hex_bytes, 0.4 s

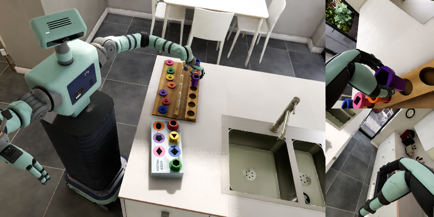R -316 657 290, 0 100 0, 89 0 -46, 81, tips 13 -10 103, 18 89 104, 3 90 105. L 290 1028 1110, 0 100 0, -99 0 -10, 42, tips 13 -11 104, 20 -64 105, 5 -65 105. Base. Camera 1160, 6 77 63, 100 -8 0

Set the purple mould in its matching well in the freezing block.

800800800800800800000800800800800800800800800800A619984AE80B7FB9ABA9E800800800800800800800800800800800800
